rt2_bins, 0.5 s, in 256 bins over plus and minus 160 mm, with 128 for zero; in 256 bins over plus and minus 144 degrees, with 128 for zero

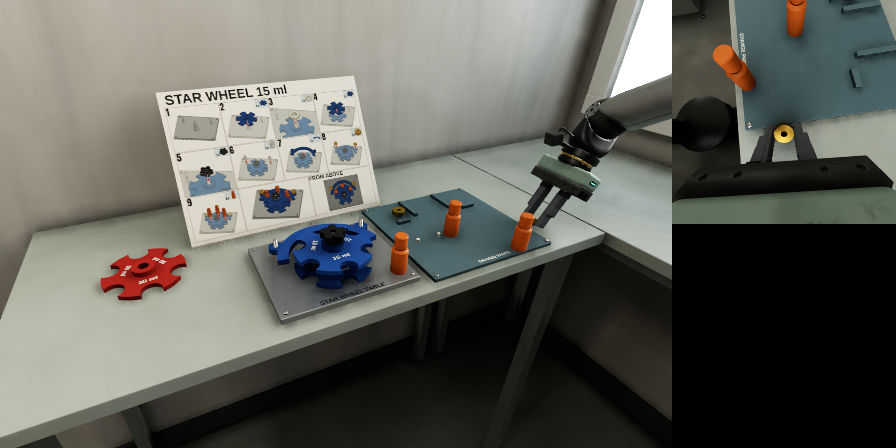R 510 -392 20, 22 44 -87, 89 -45 0, 26. Base. Camera 336 399 422, 58 -63 -51, -73 -68 0

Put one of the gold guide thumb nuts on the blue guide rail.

0 156 163 187 124 130 132 254 128 128 128
